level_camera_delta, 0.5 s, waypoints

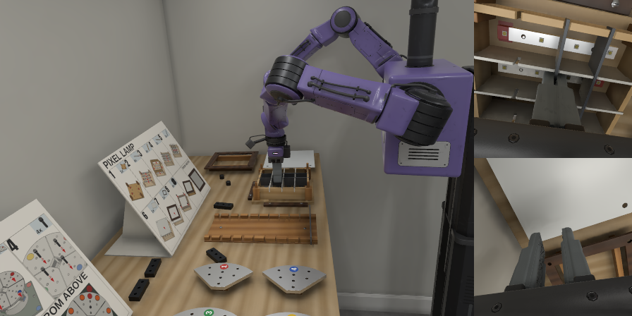R 128 401 1441, 0 100 0, -33 0 -94, 23. L 100 481 1139, 0 100 0, 17 0 99, 2. Base. Camera 531, -3 33 94, 100 8 0

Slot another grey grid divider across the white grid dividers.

R500500500 L500501500499500499515 B500500500
